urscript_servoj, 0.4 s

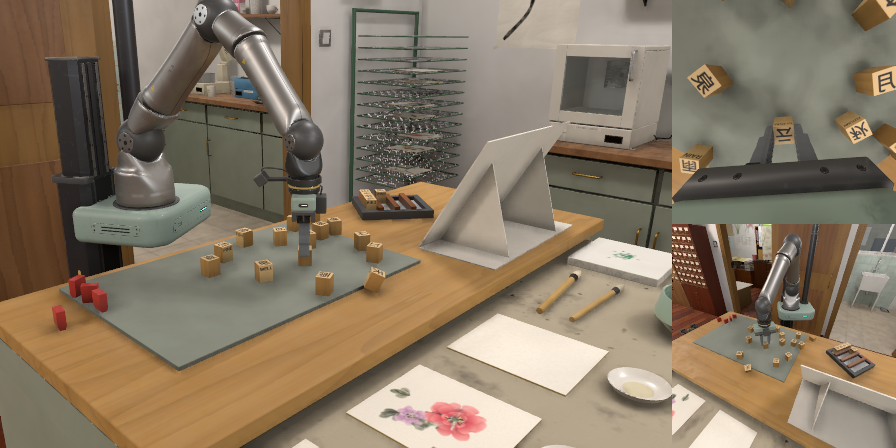R joints 13 36 -16 100 13 45 -49, 521 -218 44, 0 0 -100, -24 97 0, 27. Torso joints 510. Base. Camera 835 -1341 468, -21 93 -30, 98 22 1
servoj([0.2196, 0.6327, -0.2752, 1.7525, 0.2305, 0.7902, -0.8503])
rq_move(193)
set_torso([0.510])
set_base([0.000, 0.000, 0.0000])

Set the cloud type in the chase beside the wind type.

servoj([0.2069, 0.5749, -0.2886, 1.7317, 0.2069, 0.8672, -0.8294])
rq_move(255)
set_base([0.000, 0.000, 0.0002])
